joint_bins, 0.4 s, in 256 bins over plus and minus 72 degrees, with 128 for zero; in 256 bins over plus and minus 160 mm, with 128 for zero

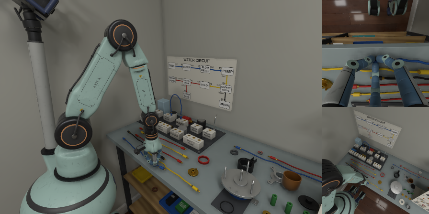R joints 16 22 143 14 7 -89, 262 -87 16, 0 -1 -100, 51 86 -1, 7, tips 0 -10 148, 10 5 148, -11 7 148. Torso joints 274. Base. Camera -147 -632 590, 61 70 -38, 74 -67 -5

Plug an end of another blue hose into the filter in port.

128 128 128 129 128 127 17 128 143 118 111 118 114 146 118 114 128 128 128 128
